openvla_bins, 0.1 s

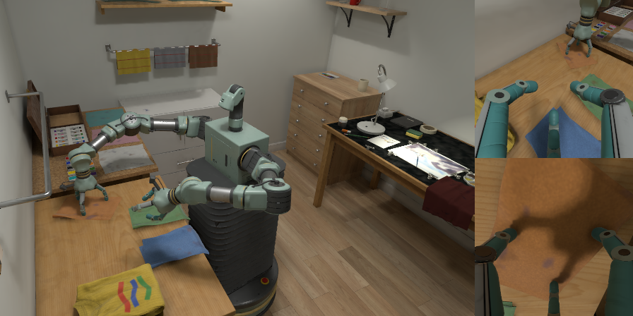R -678 206 1587, -4 86 50, -1 -51 86, 130, tips 0 -72 147, 64 36 146, -63 37 147. L -344 183 1270, -82 31 48, 2 -82 57, 59, tips 0 38 146, 33 -19 146, -32 -19 146. Base. Camera 1822, 4 -86 -50

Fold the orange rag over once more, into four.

127 126 131 129 116 121 231 128 128 128 128 128 128 128 128 128 128 128 128 128 128 128 106 128 128 128 128 128 128 128 128 128 128 128 128
